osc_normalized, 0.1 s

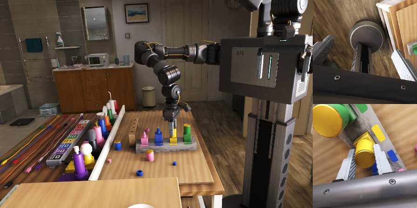R 397 -253 102, -1 0 -100, 88 48 -1, 33. L 380 220 432, 0 0 -100, 23 -97 0, 110. Base. Camera 1113 508 580, -60 -74 -30, -77 64 -5

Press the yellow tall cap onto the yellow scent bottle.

[0.000, 0.000, 0.000, 0.000, 0.000, 0.000, 1.00, 0.000, 0.000, 0.000, 0.000, 0.000, 0.000, -1.00, 0.000, 0.000, 0.000]
